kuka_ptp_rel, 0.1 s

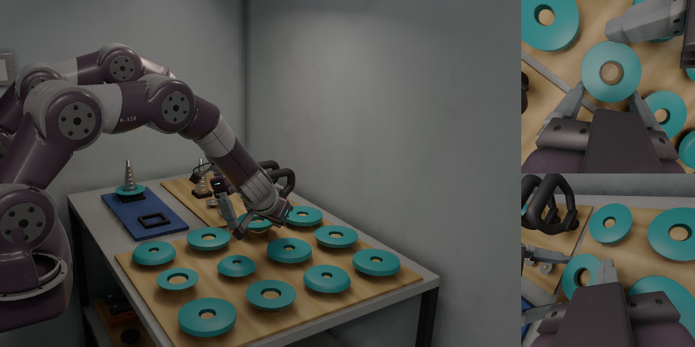R joints -9 35 44 62 103 22 -112, 637 -13 58, 58 46 -67, 49 -86 -16, 0. L joints -5 44 20 72 35 35 -81, 585 67 43, 19 -34 -92, -86 -51 1, 82. Torso joints 670. Base. Camera 24 -967 579, 48 81 -33, 86 -51 1

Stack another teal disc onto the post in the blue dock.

R: PTP_REL {A1 -1.86, A2 -1.69, A3 -1.03, A4 1.74, A5 -2.36, A6 -0.37, A7 3.04}
L: PTP_REL {A1 1.76, A2 -4.36, A3 2.07, A4 2.39, A5 0.22, A6 0.13, A7 -0.49}
L: GRIP(78.8)
SET_torso({t1 -0.9})
